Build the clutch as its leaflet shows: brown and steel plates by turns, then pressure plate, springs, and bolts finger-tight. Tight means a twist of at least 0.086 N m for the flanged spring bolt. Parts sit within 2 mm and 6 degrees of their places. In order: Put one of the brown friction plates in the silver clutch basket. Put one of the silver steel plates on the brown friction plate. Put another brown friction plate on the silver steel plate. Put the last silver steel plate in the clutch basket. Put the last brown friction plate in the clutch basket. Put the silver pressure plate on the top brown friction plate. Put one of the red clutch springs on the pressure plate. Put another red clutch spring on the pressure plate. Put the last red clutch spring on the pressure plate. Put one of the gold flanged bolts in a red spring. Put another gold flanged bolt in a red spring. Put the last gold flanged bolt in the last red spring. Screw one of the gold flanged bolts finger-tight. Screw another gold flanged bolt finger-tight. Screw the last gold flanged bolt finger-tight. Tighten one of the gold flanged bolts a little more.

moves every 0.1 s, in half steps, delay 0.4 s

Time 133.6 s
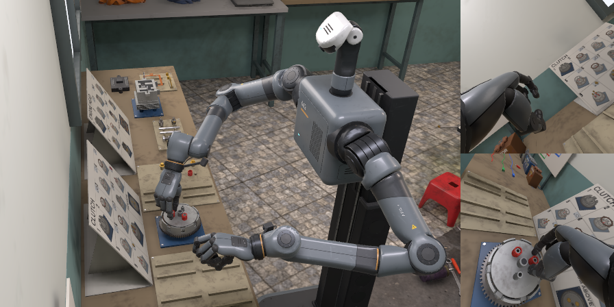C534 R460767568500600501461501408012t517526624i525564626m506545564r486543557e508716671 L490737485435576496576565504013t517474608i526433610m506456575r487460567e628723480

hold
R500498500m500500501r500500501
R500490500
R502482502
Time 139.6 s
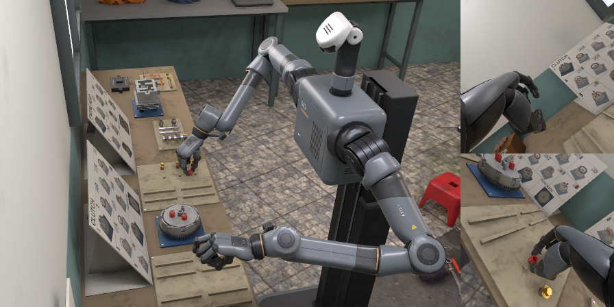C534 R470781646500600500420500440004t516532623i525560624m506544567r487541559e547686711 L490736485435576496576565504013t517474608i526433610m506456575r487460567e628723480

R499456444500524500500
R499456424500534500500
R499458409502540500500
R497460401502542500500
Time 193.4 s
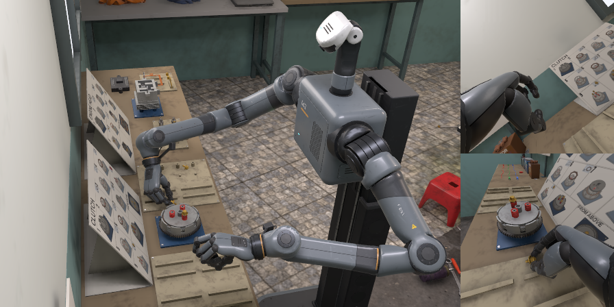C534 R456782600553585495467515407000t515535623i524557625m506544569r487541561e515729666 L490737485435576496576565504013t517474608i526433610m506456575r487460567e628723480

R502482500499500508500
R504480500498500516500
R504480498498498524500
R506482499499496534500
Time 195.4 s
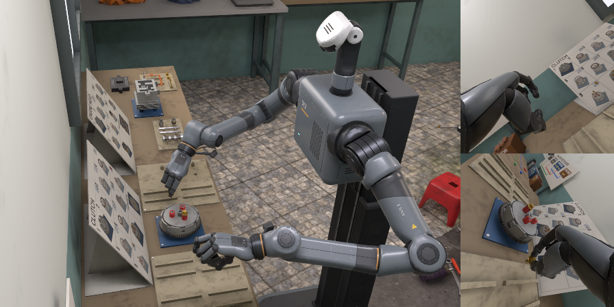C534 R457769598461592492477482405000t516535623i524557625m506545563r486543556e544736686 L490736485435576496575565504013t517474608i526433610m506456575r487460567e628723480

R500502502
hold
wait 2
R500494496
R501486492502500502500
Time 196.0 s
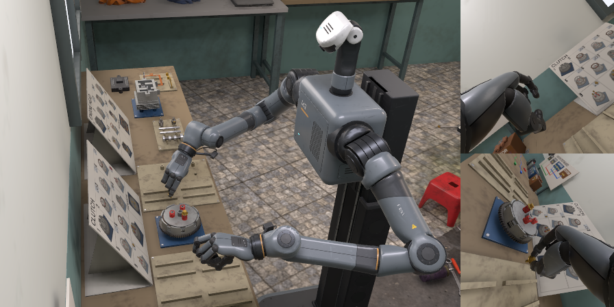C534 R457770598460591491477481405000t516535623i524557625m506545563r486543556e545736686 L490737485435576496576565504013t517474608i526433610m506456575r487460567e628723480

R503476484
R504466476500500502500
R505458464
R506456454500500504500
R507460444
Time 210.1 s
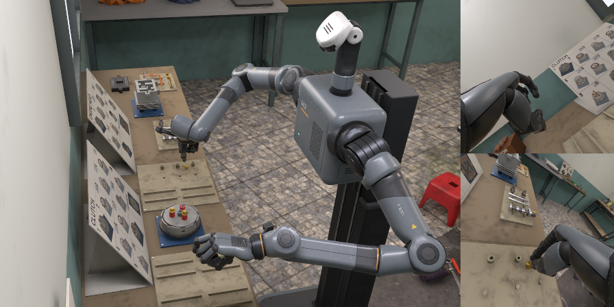C534 R465771655491600500530502595000t515538623i524548624m506544571r487540563e522706694 L490737485435576496576565504013t517474608i526433610m506456575r487460567e628723480

R502520504498486516500i500501500
R500518504499490512500
R500516502
R498512500
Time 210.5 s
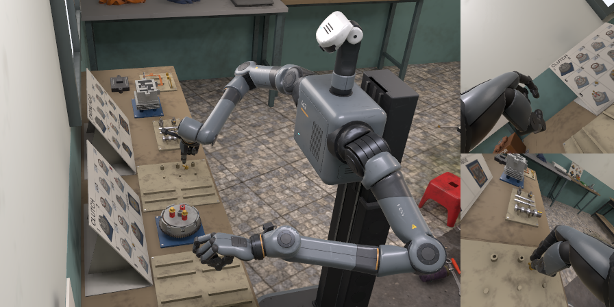C534 R465774656481598499520505598000t515538623i524548624m506544571r487540563e525705697 L490737485435576496575565504013t517474608i526433610m506456575r487460567e628723480

R498510498i500502500
R496508498
R496506498t502506498i500497498
R496506498m500500499r500500499
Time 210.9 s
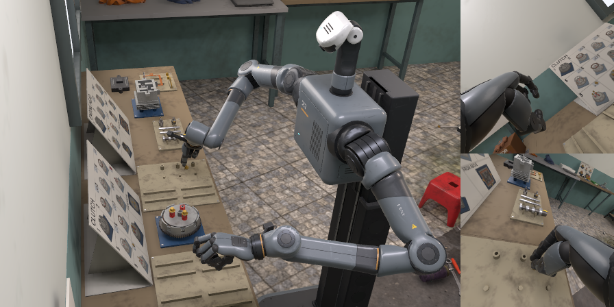C534 R465778656474597497514507599000t515538623i524548624m506544571r487540563e528705699 L490736485435576496575565504013t517474608i526433610m506456575r487460567e628723480

R494508497t502507498m500500498r500501498
R494508495i500497499
R497508494
R499508494
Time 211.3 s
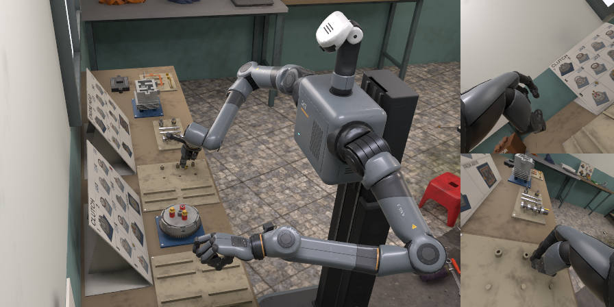C534 R464780656474597497514507599000t515539623i523546623m506544571r487540563e527706698 L490736485435576496575565504013t517474608i526433610m506456575r487460567e628723480

R496506496t503507499i500499499r500500501
Rt504507499i500497499m500500501
R498498498i500498499
R498492498t503503499i500501500
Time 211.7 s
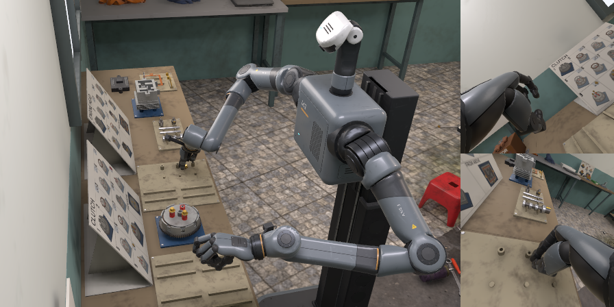C534 R463781654475597497514507599000t514540623i523547624m506544569r487541561e527707697 L490737485435576496576565504013t517474608i526433610m506456575r487460567e628723480

R496484500t503503500m500500502r500499502
R498480500m500500503
R502480500500498502500t503505499i500499500r500499502
R506484503499492506500t503502499i500503501
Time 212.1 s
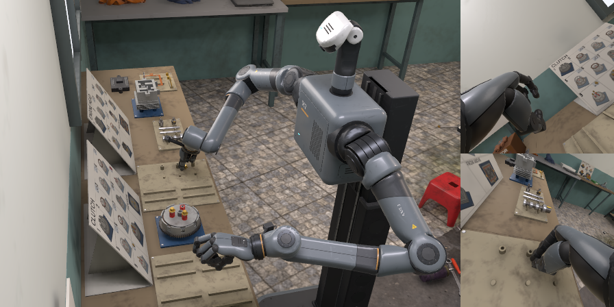C534 R463781654474597497514507599000t514540623i523547624m506544570r487541562e526708696 L490736485435576496575565504013t517474608i526433610m506456575r487460567e628723480

R511488507497484510500t502492500i501513502m500500501r500500502
R517490510495480514500t502484500i501516500m500500502r500500502
R519492510495480516500t502484500i502519500r500500502
R517492510495480514500i501512500e542476528
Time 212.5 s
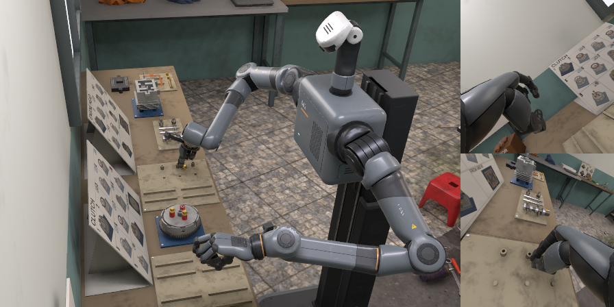C534 R462777654473596496513508599000t514540624i524548624m506543573r487540564e526707697 L490737485435576496576565504013t517474608i526433610m506456575r487460567e628723480

R517492510495480514500e546480526
R517494510495480514500t500498500e546478524
R517492508495480516500e544472522
R513494507497482514500e535472517
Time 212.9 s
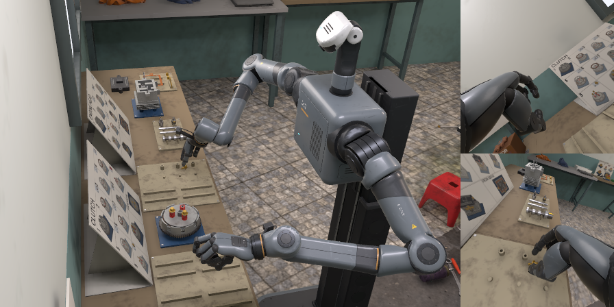C534 R465775656465593488497511599013t517525624i525567625m506543574r487540566e533700703 L490736485435576496575565504013t517474608i526433610m506456575r487460567e628723480

R510496505497486510500e523478510
R506498503e512486505
Re506496503
hold
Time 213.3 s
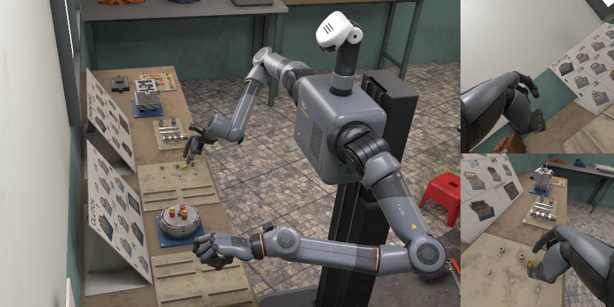C534 R469773657458588479480513597018t517522623i526569625m506543575r487540567e542695708 L490736485435576496575565504013t517474608i526433610m506456575r487460567e628723480

R500500500500500500500
Rt500502500i500498500
R500502500500504500500t500503500i500496499
R498504498500508500500t500501500i500498500e502530496
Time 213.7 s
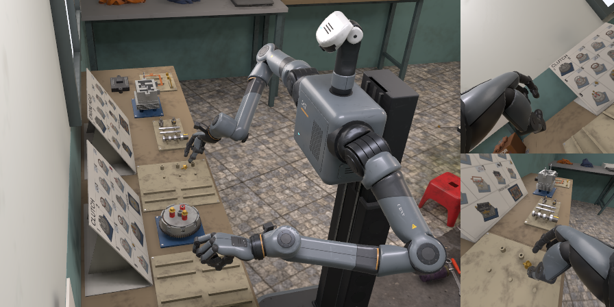C534 R470773658456587476476514596018t517522623i526569625m506543575r487540567e546692710 L490737485435576496576565504013t517474608i526433610m506456575r487460567e628723480

R494506495500516502500t500501500e505554492
R494508495500524504500e505574484
R493510491500530504500e504584478
R495512491500532502500e501584470
R493512491500528502500e501576468
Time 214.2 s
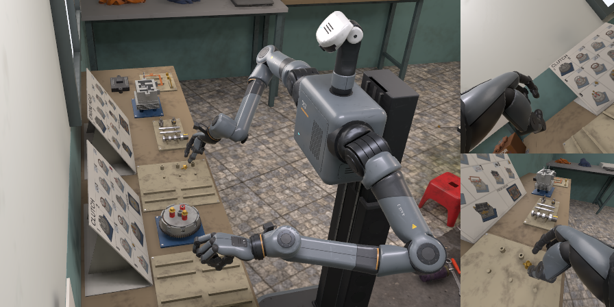C534 R470773657455587477478514597014t517524623i525567625m506543575r487540567e546695709 L490737485435576496575565504013t517474608i526433610m506456575r487460567e628723480

R495516493500522502500e505568468
R496520496500516502500e506550474
R498522498e506530482
R500520500e509520489
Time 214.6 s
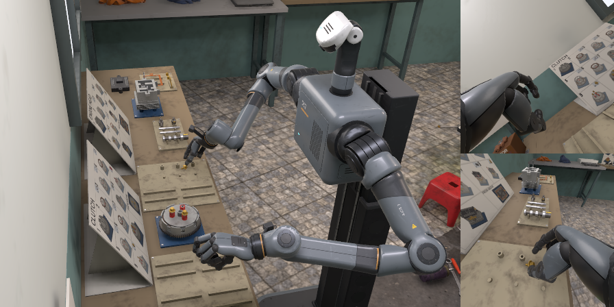C534 R468775656450585487499514599015t517525623i525567625m506543575r487540567e547712705 L490736485435576496576565504013t517474608i526433610m506456575r487460567e628723480

R500516500e511518491
R500510500e511516493
R500506500e511514493
hold
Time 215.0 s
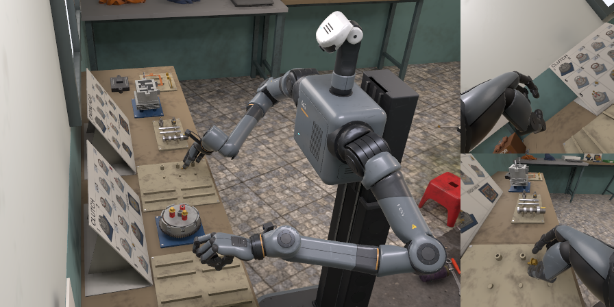C534 R467779655448585493511515598014t517525623i525567625m506543575r487540567e548723699 L490736485435576496576565504013t517474608i526433610m506456575r487460567e628723480

hold
hold
Rt499504500i499494500
hold
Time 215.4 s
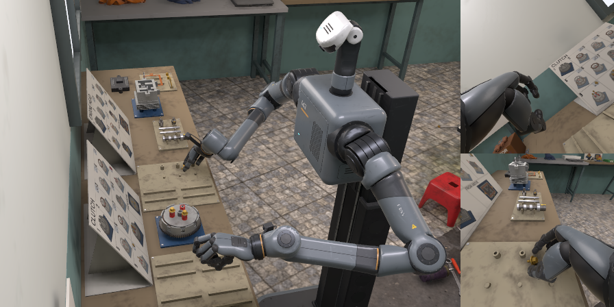C534 R467782655448585493510515598014t517525623i525567625m506543575r487540567e550727697 L490737485435576496576565504013t517474608i526433610m506456575r487460567e628723480

Rt500504500i500493499
Rt500504500i499493499
Rt501500500i500498500
Rt501505499i500495499m500500499r500500499
Rt501509498i499492497m500500497r500500497
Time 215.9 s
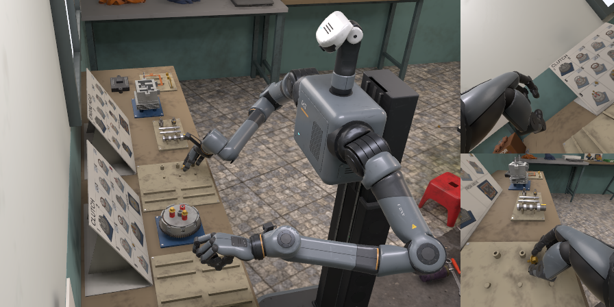C534 R467782655448585493510514598010t517527623i525563625m506543575r487540567e550727697 L490737485435576496576565504013t517474608i526433610m506456575r487460567e628723480

Rt501511497i499490496
Rt501509497m500500497r500500497
Rt501508498i499493498m500500497r500500497
Rt501506499i499495499m500500497r500500497
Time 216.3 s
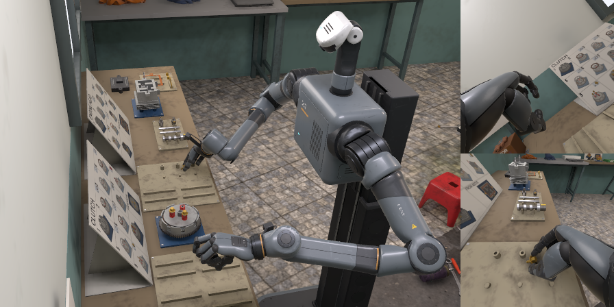C534 R467782655448585493510515598006t517529624i525559625m506544574r487540566e550727697 L490736485435576496575565504013t517474608i526433610m506456575r487460567e628723480

Rt501503500i500498500m500500497r500500497
Rt501501500i500499500m500500497
Rm500500499
Rt500501500i500499500m500500501r500500501
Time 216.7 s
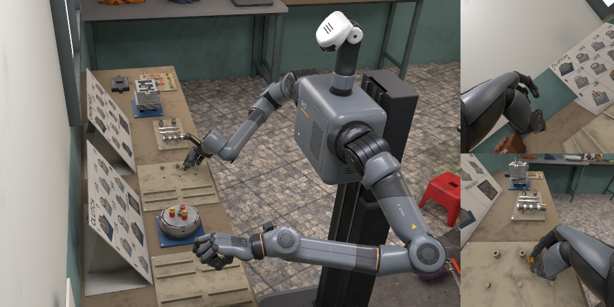C534 R467782655448585493510514598000t516533622i524556624m506544570r487540562e550727697 L490736485435576496576565504013t517474608i526433610m506456575r487460567e628723480

Rt500500499i500500499m500500502
Rt500499500i500501500
Rt500498500i500502500
Rt500498500i500502500
